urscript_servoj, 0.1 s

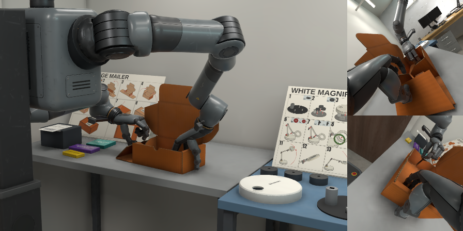R joints 80 51 -107 91 133 -29 -68, 532 -104 19, 2 -3 -100, 0 100 -3, 66, tips 17 7 124, 28 91 124, 6 87 124, -13 40 67. L joints 14 24 -9 90 89 -70 -71, 547 112 56, 12 -50 -86, -20 83 -51, 17, tips 17 -23 107, 26 -70 108, 6 -44 75, -13 -40 66. Torso joints 750. Base. Camera -766 -1060 494, 77 60 -19, 62 -79 1
servoj([1.4041, 0.8849, -1.8705, 1.5827, 2.3200, -0.5106, -1.1876]) # right
rq_move(80) # right
set_thumb([0.017, 0.007, 0.124]) # right
set_index([0.028, 0.091, 0.124]) # right
set_middle([0.006, 0.087, 0.124]) # right
set_ring([-0.013, 0.040, 0.067]) # right
servoj([0.2383, 0.4258, -0.1555, 1.5721, 1.5510, -1.2251, -1.2371]) # left
rq_move(209) # left
set_thumb([0.017, -0.023, 0.107]) # left
set_index([0.026, -0.070, 0.108]) # left
set_middle([0.006, -0.044, 0.075]) # left
set_ring([-0.013, -0.040, 0.066]) # left
set_torso([0.750])
set_base([0.000, 0.000, 0.0000])

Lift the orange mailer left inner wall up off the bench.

servoj([1.4074, 0.8394, -1.9088, 1.5505, 2.2950, -0.4938, -1.1528]) # right
rq_move(73) # right
set_index([0.028, 0.094, 0.125]) # right
set_middle([0.006, 0.087, 0.126]) # right
servoj([0.2555, 0.4263, -0.1573, 1.5467, 1.5584, -1.2371, -1.2419]) # left
rq_move(219) # left
set_thumb([0.018, -0.027, 0.107]) # left
set_index([0.026, -0.066, 0.108]) # left
set_middle([0.006, -0.044, 0.074]) # left
set_ring([-0.013, -0.041, 0.066]) # left
set_torso([0.749])
